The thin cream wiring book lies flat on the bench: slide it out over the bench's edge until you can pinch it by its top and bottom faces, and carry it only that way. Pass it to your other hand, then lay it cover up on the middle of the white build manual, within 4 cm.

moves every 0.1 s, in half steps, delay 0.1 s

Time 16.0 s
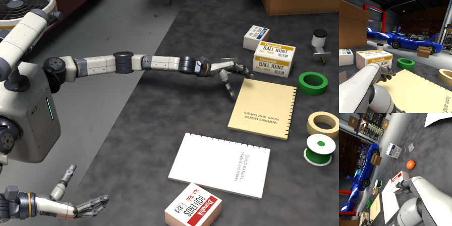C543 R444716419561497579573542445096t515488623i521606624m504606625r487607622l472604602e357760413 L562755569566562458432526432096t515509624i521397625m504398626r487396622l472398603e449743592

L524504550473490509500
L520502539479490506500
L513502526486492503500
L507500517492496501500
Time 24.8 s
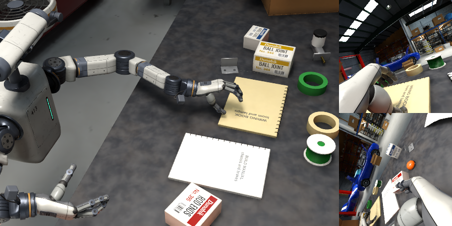C543 R444716419561497579573542445096t515488623i521606624m504606625r487607622l472604602e357760413 L549753538568571479427566484063t515492624i521414625m504414625r488414622l473413609e450742591

L510498561469488508500t500504500r500496500
L512500561469486508500t500505500i500495500m500495500r500495500l500495498
L513504559469486510500t500504500m500496500r500495500
L513506559469486510500t500506500i500495500m500495500r500494500l499494498
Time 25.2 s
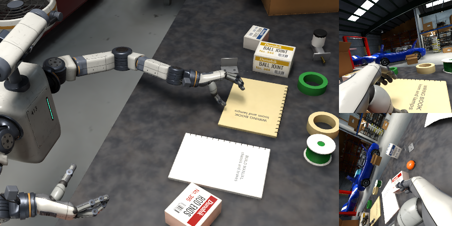C543 R444716419561497579573542445096t515488623i521606624m504606625r487607622l472604602e357760413 L552753550565569469425554462074t515498624i521408625m504409625r487408622l473407608e447741596

L513506559471486508500i500496500m500496500
L515508558471488508500t500506500i500495500m500494500r500495500l500496498
L517510558469488510500i500496500r500496500
L517506558469486510500t500505500i500496500m500494500r500495500l500495497
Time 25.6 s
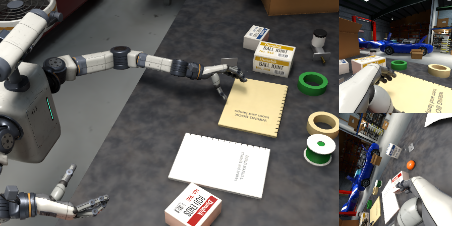C543 R444716419561497579573542445096t515488623i521606624m504606625r487607622l472604602e357760413 L555754563564565460426538444087t515504624i521402625m504402625r487402622l473403606e445742599

L519504555469486508500t500504500i500496500m500495500r500495500l499495497
L519502557469486508500t500505500i500495500m500495500r500495500l499493497e504486499
L519502555471486510500t500504499i500496499m500496500r500495500e505484495
L518502550475488509500m500497500l499495497
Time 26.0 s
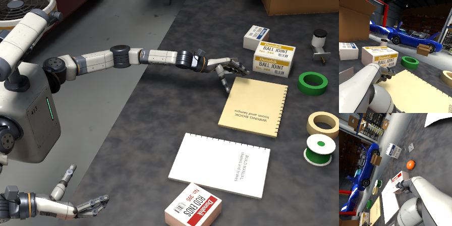C543 R444716419561497579573542445096t515488623i521606624m504606625r487607622l472604602e357760413 L559755575565559452431518430096t515510624i521396625m504396626r487395622l472398604e445741599

L516504542477490506500
L512502530482492503500i500497499
L505500517490496502500
L503500507l500501501
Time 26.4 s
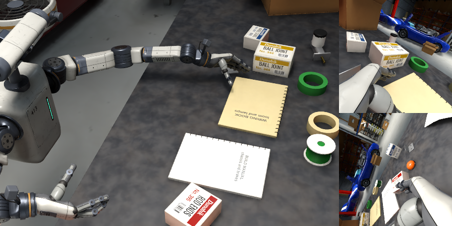C543 R444716419561497579573542445096t515488623i521606624m504606625r487607622l472604602e357760413 L562755583565554447435504424096t515512623i521397625m504394626r487393622l472395602e447739596

L501500504
Ll501500500
hold
Rt500505501i500495501m500494500r500494500l500496502 L500504500
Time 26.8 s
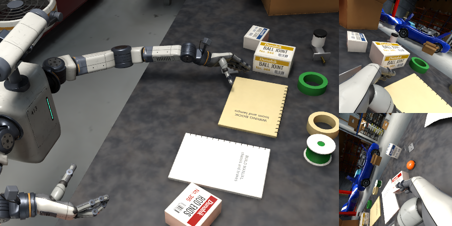C543 R444716419561497579573542445096t515488623i521606624m504606625r487607622l472604602e357760413 L562755584565554447435503424096t515512623i521395625m504394626r487393622l472396602e447739596

R503498504504498501500t500512501i500488501m500488500r500488500l500491505 L500512500l499499500
R508498509511496502500t500513501i500486501m500488500r500488500 L500522498
R515496513519494503500t500513500i500489500m500488500r500488500l501494503 L500528498
R519494517523492504500t500512500i500489500m500488500r500488500l501491503 L500530498
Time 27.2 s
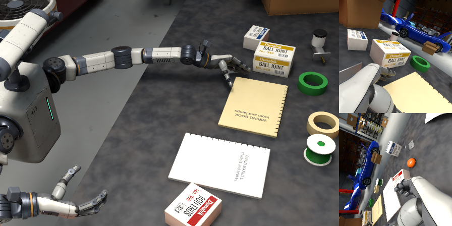C543 R445715420559493580573546449078t515500624i521592626m504594625r488594622l472596607e357760413 L562758583566554447435504424096t515512623i521395625m504394626r487393622l472396602e447740596

R520492519525492503500t500512500i500489500m500488500r500488500l501490502 L499520494
R520492521527492503500t500506500i500494500r500493500 L494510489
R521492523527490505500t500511500i500496500m500498500r500495500l500494500 L484504489
R521492523528490507500t500502500i500496500m500496500r500496500l499495500 L476500490l500501501
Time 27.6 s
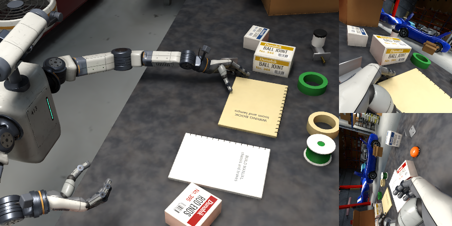C543 R449713424554479581575556464054t515512624i521581626m504581625r488582622l473585609e360759413 L561762582566554447435504424096t515512623i521395625m504394626r487393622l472395602e446742597

R521490523528490507500t500502500m500496500l500495500 L467500486r500501500
R521492523528490507500t501512498i500492499m500494499 L460500481r500502500
R521490525526490507500t500500499i500499500m500499500l500499500 L462500483
R521490525524490508500t500498500 L469498486r501503500
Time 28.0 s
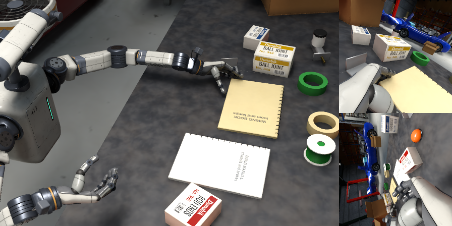C543 R454710430550465579574565483039t516522624i521574625m504576625r488578622l473580609e364758412 L553762579566554447436504423096t515512623i521395625m504394626r487392621l472397603e441744603

R521490525524488510500 L482490493l500499499
R521490525526488509500 L497478505t500499500i500501500l500501500
R521490526524490510500 L504468511t500494502i500504501m500502500r500502501
R520490529525488512500 L507466515t501484504i500509502m500506500r500503501l499500500
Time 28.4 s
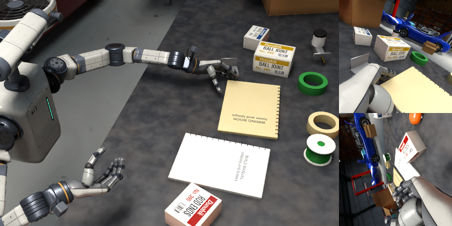C543 R458708435545453576570572503046t515517624i521577626m504578625r488578622l472580609e369758412 L550759578566554447436503424096t515511623i521398625m504394626r488394621l473400604e439744607

R520490529523488512500 L509478513508504499500t501475504i500511502m500509500r500503501
R520490529523488512500 L510492510519506494500t500499500i500497499m500504500r500504500l499500500
R520490529523488514500 L512498510527510491500m500502500
R520490531521488514500 L512498510531512490500t500509497i500489497m500503500r500503499l500502501e502490500
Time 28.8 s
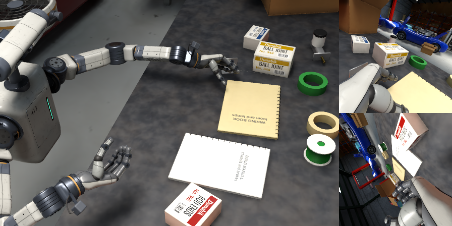C543 R463705441543444571562575522046t515517624i521577626m504578625r488578622l472580609e375758413 L552755581565557450433512427077t515497627i521409628m504401626r488399622l473402606e440742606

R520490533521488514500 L512498512535514489500r500503499
R520490533521486516500 L511496514535514489500t500498499i501501498m500505500r500504500l500502501
R518490531519486517500 L512494512534514487500t500498500i501499499m500501500r500504500l500501500
R518490533519488517500 L512490510534514487500t500488501i500499500m500504500r500505500l500502501
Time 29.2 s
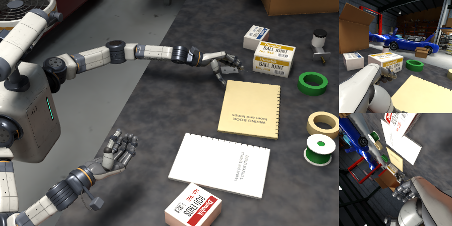C543 R467702448543438565550577540046t515516624i521577626m504578625r488578622l472580609e382757415 L555755584565563458428535440081t515501624i521406627m504406625r488403622l473405607e440740606

R519490535517488517500 L512490510535512489500t500495500i500499499m500504500r500504500l500503501
R519490535518486519500 L512492512533512490500t500497500i500508499m500505500r499505500l499504501
R519492535518488519500 L512496512532514488500t500499500i500507499m500505500r499505500
R517492537516488521500 L510498512534514487500t500497500i500508499m500505500r500505500l500504501
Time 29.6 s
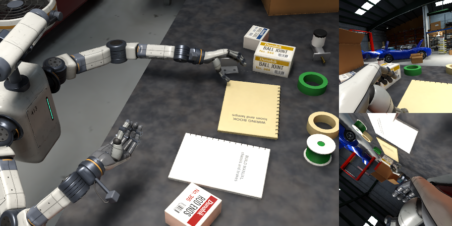C543 R472700455546435561534576556046t515516624i521577626m504578625r488578622l472580609e389756417 L558753587567567468427554459070t515495625i521410626m504410625r487409621l473410609e441739605

R515492538514488522500 L510500512535514489500i500503500m500505500r500505500
R517492535514488522500 L512502510533514490500t500497500i500504500m500505500r500505500l500505500
R517494535514488522500 L512504510533512490500t500497500i500504500m500504500r500505500
R515494538514488522500 L512506512535512489500t500497500m500505500r500505500l500505500
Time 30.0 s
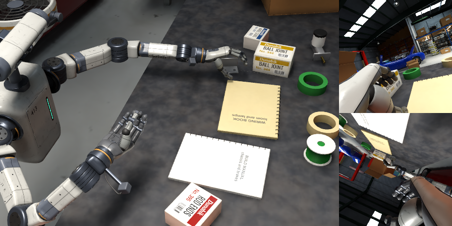C543 R476698463551436558517573566046t515516624i521577626m504578625r488578622l472580609e395754419 L560753590570568478429568483061t515491625i521415626m504416626r487415621l473415609e443736604

R515494538512488522500 L512506512532512488500t500497500i500504500m500504500r500505500
R515494534512490520500 L510504510529512490500t500497500i500505500m500504500r500505500l500503500
R511496526509492517500 L507504507521508494500t500496500r500503500
R507498515506496511500 L503500506511504496500t500496500i500503500
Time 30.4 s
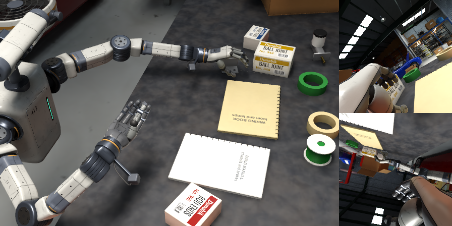C543 R479697471556439556500567574046t515516624i521577626m504578625r488578622l472580609e400752422 L563754592574566488434575506052t515488625i521421626m504421626r487421621l473419609e446732599

R501498508 L500504502506502499500t500498500i500502500m500501500
Lt500491499i500506499m500503499
R500500500 Lt500499500i500500499m500501500
Li500498500
